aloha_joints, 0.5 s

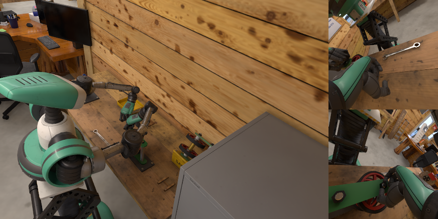R joints 81 -9 -84 43 114 -92 -100, 428 131 175, -2 1 -100, -87 48 2, 9, tips 18 29 107, 18 62 108, 6 43 74, -9 40 66, -21 39 59. L joints 77 48 -88 63 113 -100 -130, 456 319 122, 0 1 -100, 81 58 0, 17, tips 17 -24 107, 17 -70 108, 7 -43 74, -10 -40 66, -21 -39 60. Torso joints 316. Base. Camera 6 -877 1218, 42 67 -62, 87 -49 7
[1.347, 0.841, -1.537, 1.096, 1.969, -1.753, -2.270, 0.18, 0.017, -0.024, 0.107, 0.017, -0.070, 0.108, 0.007, -0.043, 0.074, -0.010, -0.040, 0.066, -0.021, -0.039, 0.060, 1.407, -0.150, -1.473, 0.756, 1.983, -1.613, -1.743, 0.09, 0.018, 0.029, 0.107, 0.018, 0.062, 0.108, 0.006, 0.043, 0.074, -0.009, 0.040, 0.066, -0.021, 0.039, 0.059, 0.316, 0.000, 0.000, 0.000]

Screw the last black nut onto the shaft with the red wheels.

[1.345, 0.842, -1.537, 1.097, 1.969, -1.752, -2.272, 0.18, 0.017, -0.025, 0.107, 0.017, -0.070, 0.107, 0.007, -0.044, 0.073, -0.010, -0.041, 0.066, -0.021, -0.039, 0.059, 1.421, 0.222, -1.557, 1.372, 1.826, -1.013, -0.793, 0.00, 0.018, 0.039, 0.103, 0.019, 0.054, 0.104, 0.006, 0.043, 0.068, -0.010, 0.040, 0.060, -0.020, 0.040, 0.055, 0.316, 0.000, 0.000, 0.001]
